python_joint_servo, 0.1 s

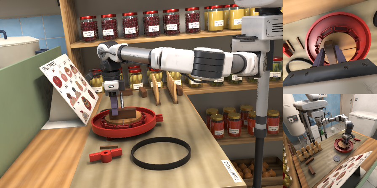R joints -55 100 84 94 80 95 -41, 769 63 96, 0 0 -100, 1 -100 0, 34. Torso joints 619. Base. Camera 669 1052 432, 0 -96 -27, -100 2 -8
arm.servo_j([-0.954, 1.740, 1.473, 1.644, 1.396, 1.654, -0.716])
arm.gripper.move(0.034)
torso.move(0.619)
base.move(0.000, 0.000, 0.000)

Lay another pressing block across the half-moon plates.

arm.servo_j([-0.950, 1.748, 1.465, 1.639, 1.387, 1.662, -0.716])
